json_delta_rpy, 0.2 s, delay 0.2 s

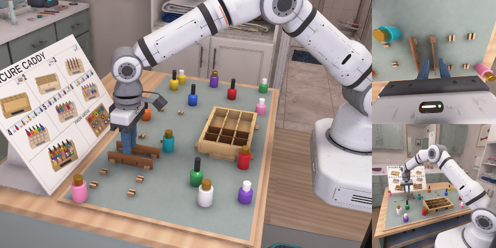R 658 284 71, 0 0 -100, 1 100 0, 24. Base. Camera 336 1026 601, 20 -84 -50, -97 -25 4

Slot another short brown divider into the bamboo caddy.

{"arm": {"position": {"x": 1.1, "y": -0.1, "z": -12.0}}}
